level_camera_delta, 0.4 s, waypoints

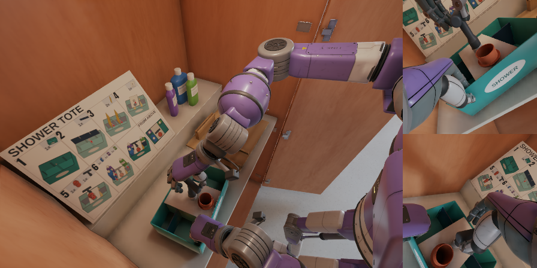R -68 502 251, 0 100 0, -100 0 -8, 45, tips 13 15 124, 21 74 125, 4 76 125, -12 87 121. L -25 620 157, -6 100 4, 85 7 -52, 0, tips 14 -42 124, 16 -54 125, 2 -53 125, -13 -51 121. Base. Camera 697, -5 74 67, 100 7 0

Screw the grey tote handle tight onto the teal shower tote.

R501462501500491500505t503499500i500504501m500503501r500493500 L501498499500500500503t500503500i504496501m502496501r500497500 B500500500
